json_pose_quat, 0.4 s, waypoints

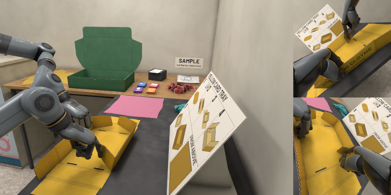R 555 -117 51, -14 -5 -99, 94 30 -15, 0, tips 35 77 95, 29 110 121, 6 40 65, -13 38 59. L 508 58 38, 7 -3 -100, -93 36 -7, 0, tips 17 -39 123, 24 -53 124, 6 -53 123, -13 -51 120. Base. Camera 721 -630 444, 7 93 -35, 100 -7 1
{"right": {"position": [0.555, -0.117, 0.051], "rotation": [0.043, -0.587, -0.806, 0.061], "gripper": 0.000, "thumb": [0.035, 0.077, 0.095], "index": [0.029, 0.110, 0.121], "middle": [0.006, 0.040, 0.065], "ring": [-0.013, 0.038, 0.059]}, "left": {"position": [0.508, 0.058, 0.038], "rotation": [0.019, -0.566, 0.823, -0.032], "gripper": 0.000, "thumb": [0.017, -0.039, 0.123], "index": [0.024, -0.053, 0.124], "middle": [0.006, -0.053, 0.123], "ring": [-0.013, -0.051, 0.120]}, "base": [0.000, 0.000, 0.000]}

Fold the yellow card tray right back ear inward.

{"right": {"position": [0.570, -0.109, 0.051], "rotation": [0.042, -0.575, -0.814, 0.062], "middle": [0.006, 0.039, 0.065]}, "left": {"position": [0.509, 0.058, 0.034], "rotation": [0.018, -0.567, 0.823, -0.031], "thumb": [0.020, -0.063, 0.113], "index": [0.023, -0.039, 0.118], "middle": [0.006, -0.047, 0.121], "ring": [-0.013, -0.048, 0.119]}}
